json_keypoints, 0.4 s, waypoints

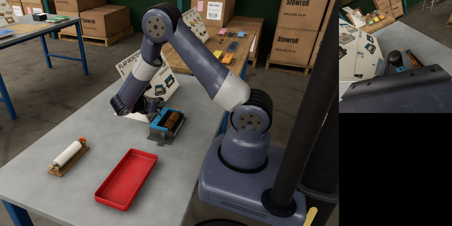R 446 -182 133, -25 -89 -37, -96 27 -1, 35. Base. Camera 47 678 684, 32 -78 -54, -92 -38 1
{"arm": {"points": [476.3, -74.7, 177.2, 472.8, -189.4, 132.7, 420.0, -174.5, 132.3]}, "base": [0.0, 0.0, 0.000]}

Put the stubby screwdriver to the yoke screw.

{"arm": {"points": [448.5, -70.9, 173.8, 456.4, -182.2, 128.6, 436.4, -181.7, 128.4]}, "base": [0.3, 0.2, 0.001]}
